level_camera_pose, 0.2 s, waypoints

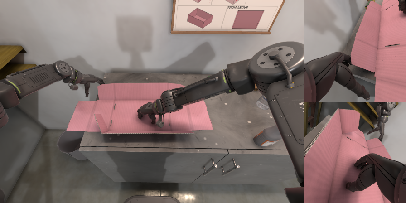R -22 568 345, 0 100 -1, -89 1 46, 52, tips 12 12 105, 17 77 106, 4 77 105, -10 81 102, -23 81 89. L -301 543 512, 0 100 -1, -71 0 -71, 81, tips 13 11 103, 18 -89 104, 3 -90 105, -10 -90 102, -23 -88 86. Base. Head 2 51. Camera 1383, 0 78 63, 100 0 0
R495642336500600499411501546052t500500500i500500500m500500500r500500500l500500500 L425636378500600499429500429081t500500500i500500500m500500500r500500500l500500500 B500500500 E500500

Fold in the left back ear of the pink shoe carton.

R495646336501600499411502546068t500488500i500504500m500503501l500501500 L425638367500600499430500429080t499500500r500500501l500500501
